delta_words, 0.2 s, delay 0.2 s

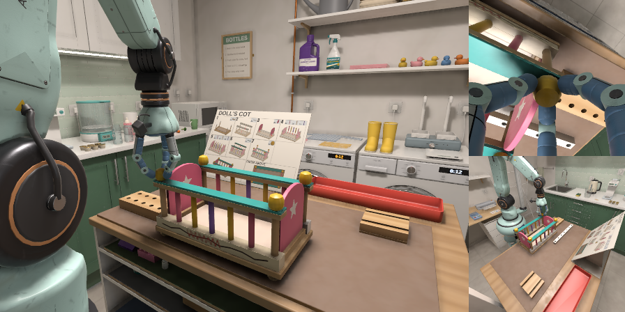R -171 184 596, 0 100 1, -81 -1 58, 22, tips 0 -19 146, 16 11 146, -16 9 147. Base. Camera 354, 0 24 97, 100 1 0

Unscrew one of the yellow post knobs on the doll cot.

R up 1 near 1 ccw 52 tipright 1 close 15t500512494i485487491m517492491 B500500500
